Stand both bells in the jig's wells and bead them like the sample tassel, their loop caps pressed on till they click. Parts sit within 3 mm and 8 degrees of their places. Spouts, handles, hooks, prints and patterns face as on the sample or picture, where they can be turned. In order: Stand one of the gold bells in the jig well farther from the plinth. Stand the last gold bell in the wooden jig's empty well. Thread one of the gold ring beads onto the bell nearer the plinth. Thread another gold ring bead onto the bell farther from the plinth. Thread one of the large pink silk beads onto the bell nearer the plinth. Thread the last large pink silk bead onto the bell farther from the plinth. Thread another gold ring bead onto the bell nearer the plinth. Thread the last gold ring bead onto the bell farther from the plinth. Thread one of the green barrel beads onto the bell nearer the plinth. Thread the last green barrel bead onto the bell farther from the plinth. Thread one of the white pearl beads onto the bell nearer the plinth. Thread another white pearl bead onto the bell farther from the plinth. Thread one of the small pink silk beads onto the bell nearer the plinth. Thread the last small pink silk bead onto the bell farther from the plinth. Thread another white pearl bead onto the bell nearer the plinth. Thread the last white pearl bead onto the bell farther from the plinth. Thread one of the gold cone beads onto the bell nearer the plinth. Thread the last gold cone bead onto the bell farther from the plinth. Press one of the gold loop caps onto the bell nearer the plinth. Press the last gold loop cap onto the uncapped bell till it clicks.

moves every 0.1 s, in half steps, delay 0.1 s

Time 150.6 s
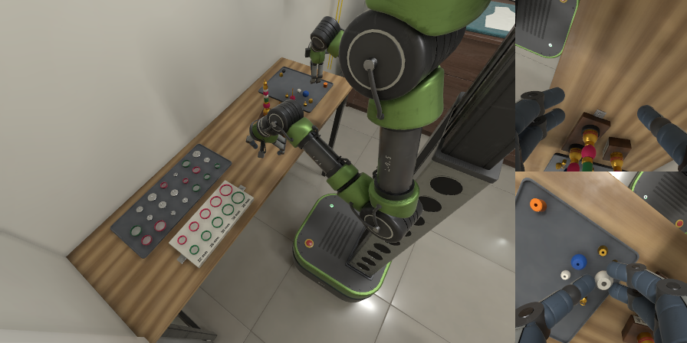C555 R545668481500600501509501400011t500486645i512514646m488514647e615645422 L495673394506596527403500524071t500545645i512457646m488457647e565640313

R424414403498450500500
R418428396498450500500
R414442391498450502500
R411460386498452502500
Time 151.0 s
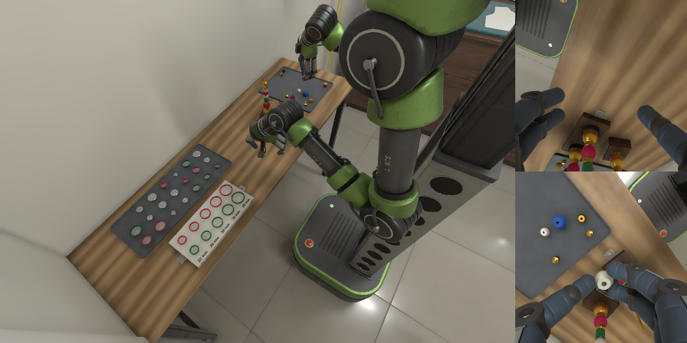C555 R533654467501600500535500406011t500486645i512514646m488514647e607645427 L495673394506596527403500524071t500545645i512457646m488457647e565640313

R409474384498452502500
R407486384500454500500
R411494386500456500500
R424498403500462502500
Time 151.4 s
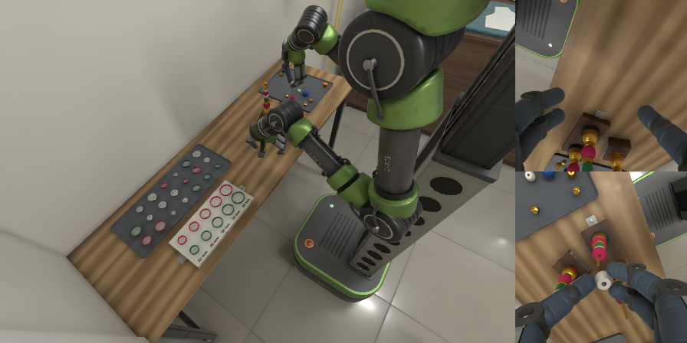C555 R519649450500600500557500418011t500486645i512514646m488514647e597645427 L495673394506596527403500524071t500545645i512457646m488457647e565640313

R441498424498470502500
R465498454
hold
R495498491
